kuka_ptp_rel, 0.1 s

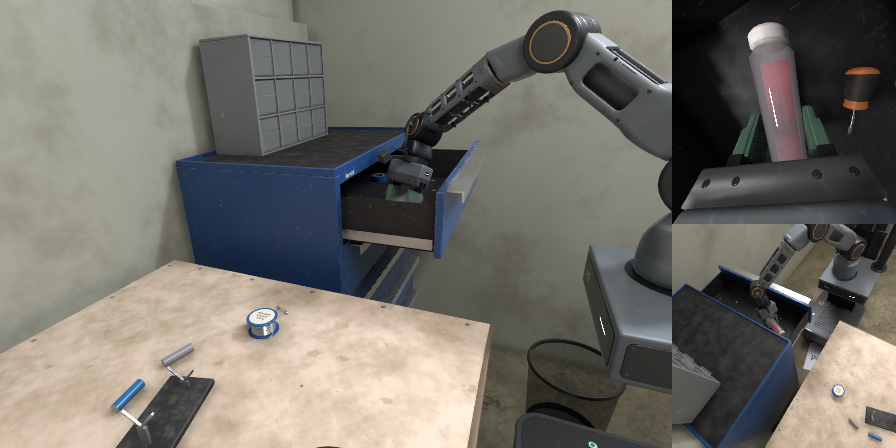R joints 26 44 82 -150 -56 -115, 582 -168 105, 21 36 -91, 94 -33 9, 44. Torso joints 419. Camera 322 720 407, 42 -84 -36, -90 -43 -5

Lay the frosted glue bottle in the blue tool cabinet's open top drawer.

PTP_REL {A1 0.02, A2 0.71, A3 -0.05, A4 0.23, A5 0.54, A6 -0.41}
GRIP(38.4)
